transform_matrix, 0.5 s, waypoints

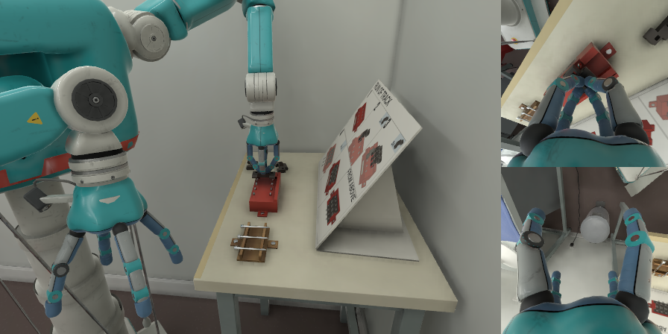R 399 43 149, 19 -12 -97, 2 99 -12, 126, tips 0 -73 123, 72 0 123, 0 72 123, -72 0 123. L 178 484 70, 0 0 -100, -66 76 0, 5, tips 0 9 123, 8 0 123, 0 -9 123, -8 0 123. Base. Camera 724 -9 426, -70 57 -43, 65 76 -5
right matrix: -0.982 0.020 0.188 0.399 -0.002 0.993 -0.120 0.043 -0.189 -0.118 -0.975 0.149; gripper: 0.126; thumb: 0.000 -0.073 0.123; index: 0.072 0.000 0.123; middle: 0.000 0.072 0.123; ring: -0.072 0.000 0.123
left matrix: -0.756 -0.655 -0.001 0.178 -0.655 0.756 -0.002 0.484 0.002 -0.001 -1.000 0.070; gripper: 0.005; thumb: 0.000 0.009 0.123; index: 0.008 0.000 0.123; middle: 0.000 -0.009 0.123; ring: -0.008 0.000 0.123
base: 0.000 0.000 0.000

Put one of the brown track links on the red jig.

left matrix: -0.761 -0.648 0.004 0.177 -0.648 0.761 0.012 0.488 -0.011 0.006 -1.000 0.066; gripper: 0.000; thumb: 0.000 -0.003 0.116; index: -0.006 -0.002 0.114; middle: 0.001 0.008 0.112; ring: 0.008 -0.002 0.113
